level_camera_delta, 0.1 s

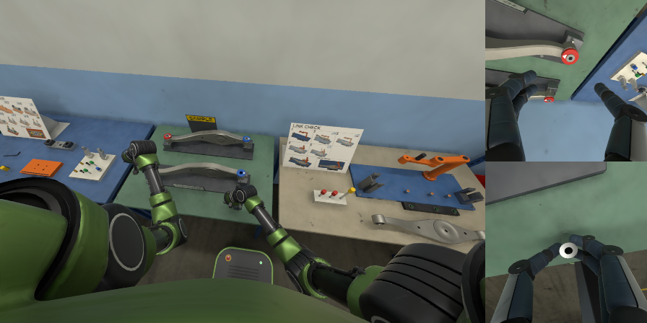R -50 907 292, 0 100 0, 97 0 -26, 9, tips 0 -13 144, 12 13 146, -12 13 146. L -514 706 460, -22 91 35, -97 -17 -17, 88, tips 0 53 145, 12 -52 147, -12 -52 146. Base. Camera 956, 0 84 55, 100 0 0

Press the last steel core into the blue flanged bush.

R502484503503504503491t500512495i500489496m500491497 L506488491509500507502t500501500i500499500m500499500 B500500500
